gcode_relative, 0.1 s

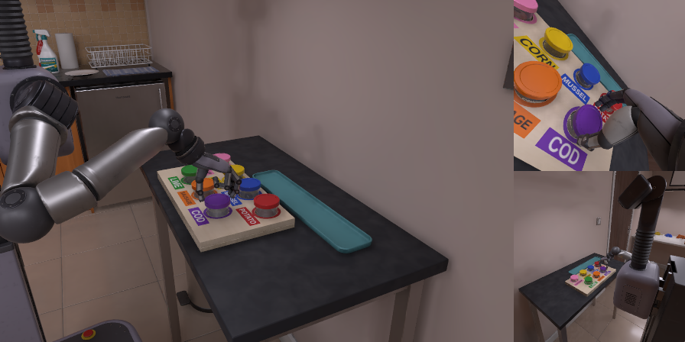R 355 -361 930, 0 0 -100, 97 -25 0, 56, tips 13 4 104, 20 72 105, 5 73 105, -8 34 51. Base. Camera -11 -1090 1336, 50 77 -40, 83 -55 -2

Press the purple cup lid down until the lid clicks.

G91 G1 X0.0 Y-0.5 Z0.7 A0.0 B0.0 C0.0 S40.3
M100 (index) 0.0 -2.5 -0.2
M100 (middle) 0.0 -1.7 0.0
